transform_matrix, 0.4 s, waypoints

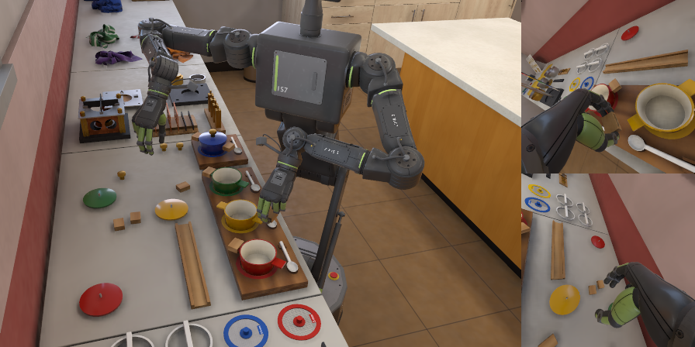R 385 -333 229, -1 0 -100, 100 1 -1, 52, tips 15 13 124, 24 80 125, 7 80 125, -10 40 66, -22 39 59. L 389 41 105, 0 0 -100, -99 12 0, 34, tips 15 -22 124, 24 -71 126, 6 -71 125, -10 -43 56, -22 -42 51. Base. Camera 1356 384 936, -77 -30 -56, -39 92 4
right matrix: -0.010 1.000 -0.007 0.385 1.000 0.010 0.000 -0.333 0.000 -0.007 -1.000 0.229; gripper: 0.052; thumb: 0.015 0.013 0.124; index: 0.024 0.080 0.125; middle: 0.007 0.080 0.125; ring: -0.010 0.040 0.066; little: -0.022 0.039 0.059
left matrix: -0.120 -0.993 -0.004 0.389 -0.993 0.120 0.003 0.041 -0.003 0.004 -1.000 0.105; gripper: 0.034; thumb: 0.015 -0.022 0.124; index: 0.024 -0.071 0.126; middle: 0.006 -0.071 0.125; ring: -0.010 -0.043 0.056; little: -0.022 -0.042 0.051
base: 0.000 0.000 0.000

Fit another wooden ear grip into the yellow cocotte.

right matrix: -0.011 1.000 -0.007 0.386 1.000 0.011 0.000 -0.332 0.000 -0.007 -1.000 0.229; index: 0.024 0.081 0.125; middle: 0.007 0.081 0.125; little: -0.021 0.039 0.058
left matrix: -0.121 -0.993 -0.003 0.388 -0.993 0.121 0.003 0.043 -0.002 0.004 -1.000 0.071; gripper: 0.019; thumb: 0.016 -0.036 0.121; index: 0.023 -0.062 0.124; middle: 0.006 -0.063 0.123; ring: -0.011 -0.044 0.055; little: -0.021 -0.041 0.052
